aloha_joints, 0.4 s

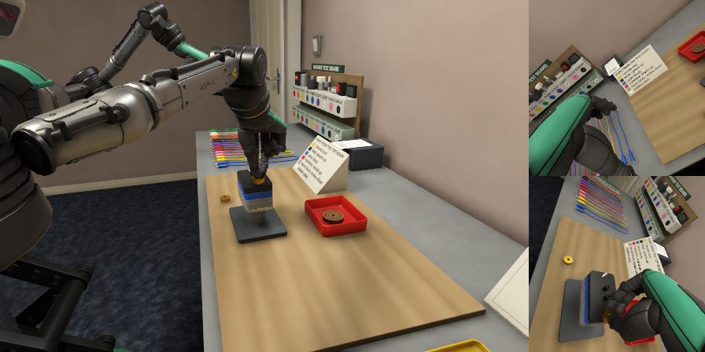R joints 110 36 -87 92 99 -60 -7, 567 -16 955, 1 -1 -100, 46 89 0, 5, tips 13 38 123, 24 58 126, 6 57 125, -10 40 66, -22 39 59. L joints 97 78 -50 116 82 -91 35, 487 325 1067, 0 0 -100, -100 0 0, 96, tips 15 12 123, 21 -106 124, 4 -106 125, -12 -107 122, -28 -104 102. Torso joints 167. Camera 472 -537 1165, 19 90 -39, 98 -22 -3
[1.690, 1.364, -0.871, 2.021, 1.427, -1.595, 0.603, 1.00, 0.015, 0.012, 0.123, 0.021, -0.106, 0.124, 0.004, -0.106, 0.125, -0.012, -0.107, 0.122, -0.028, -0.104, 0.102, 1.912, 0.624, -1.511, 1.600, 1.727, -1.055, -0.119, 0.05, 0.013, 0.038, 0.123, 0.024, 0.058, 0.126, 0.006, 0.057, 0.125, -0.010, 0.040, 0.066, -0.022, 0.039, 0.059, 0.167]

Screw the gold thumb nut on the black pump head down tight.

[1.690, 1.361, -0.872, 2.016, 1.425, -1.594, 0.601, 1.00, 0.015, 0.012, 0.123, 0.021, -0.106, 0.124, 0.004, -0.106, 0.125, -0.012, -0.107, 0.122, -0.028, -0.104, 0.102, 2.050, 0.564, -1.674, 1.795, 1.224, -1.209, 1.073, 0.10, 0.017, 0.033, 0.125, 0.024, 0.058, 0.126, 0.006, 0.058, 0.125, -0.010, 0.040, 0.065, -0.021, 0.039, 0.059, 0.167]
